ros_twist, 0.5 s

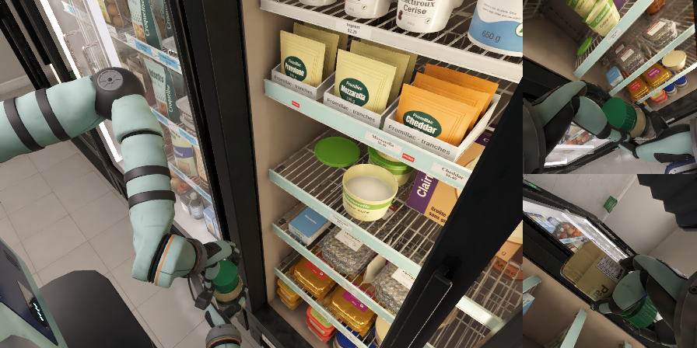R 339 -62 989, 93 34 -14, -34 94 0, 51, tips 14 8 104, 18 72 105, 4 71 105. L 325 -67 1056, 0 0 -100, -98 -18 0, 60, tips 13 -2 105, 18 -76 105, 4 -73 105. Camera 162 -391 1660, 48 55 -69, 72 -69 -5

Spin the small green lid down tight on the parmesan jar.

right_twist: {linear: {x: 0.000, y: 0.000, z: 0.000}, angular: {x: 0.00, y: 0.00, z: 0.00}}
right_gripper: {position: 0.036}
right_thumb: {thumb_x: 0.000, thumb_y: 0.000, thumb_z: 0.000}
right_index: {index_x: 0.000, index_y: 0.000, index_z: 0.000}
right_middle: {middle_x: 0.000, middle_y: 0.000, middle_z: 0.000}
left_twist: {linear: {x: 0.000, y: 0.000, z: 0.000}, angular: {x: 0.00, y: 0.00, z: 0.00}}
left_gripper: {position: 0.034}
left_thumb: {thumb_x: 0.007, thumb_y: -0.096, thumb_z: -0.022}
left_index: {index_x: -0.002, index_y: 0.067, index_z: -0.011}
left_middle: {middle_x: 0.000, middle_y: 0.030, middle_z: -0.007}
